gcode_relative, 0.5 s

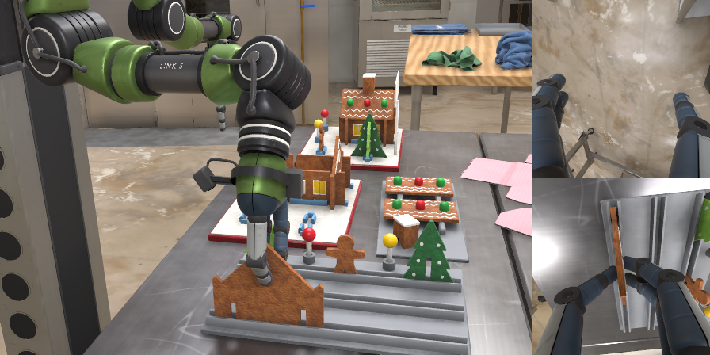R 484 -407 971, 0 5 -100, 0 100 5, 1, tips 0 -10 145, 12 8 147, -12 8 147. L 134 597 911, 6 38 -92, -14 -91 -39, 126, tips 0 75 145, 12 -74 147, -12 -74 147. Base. Camera 653 -1046 1334, -24 91 -35, 97 24 -3

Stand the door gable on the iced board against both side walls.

T1 G91 G1 X-0.1 Y-0.6 Z18.3 A0.0 B0.0 C0.0 S0.0
T1 M100 (index) 0.0 -1.6 -0.3
T1 M100 (middle) 0.0 -0.9 -0.2
